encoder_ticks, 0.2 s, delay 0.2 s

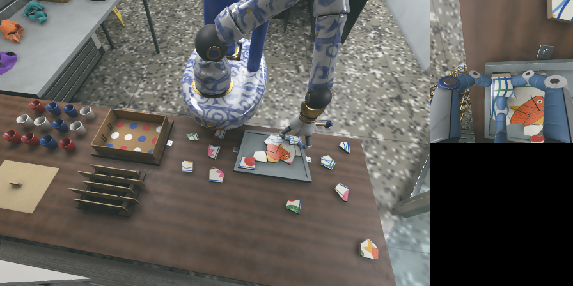R joints -105 50 -39 123 68 31 38, 174 358 24, 0 2 -100, 91 -41 -1, 35, tips 0 -26 133, 24 12 132, -21 12 132. Torso joints 588. Base. Camera 684 108 753, -52 -8 -85, -15 99 0
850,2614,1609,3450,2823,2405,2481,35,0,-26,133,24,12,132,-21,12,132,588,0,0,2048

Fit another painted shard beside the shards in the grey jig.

850,2614,1609,3450,2823,2405,2481,42,0,-29,133,27,15,132,-24,14,132,588,0,0,2048
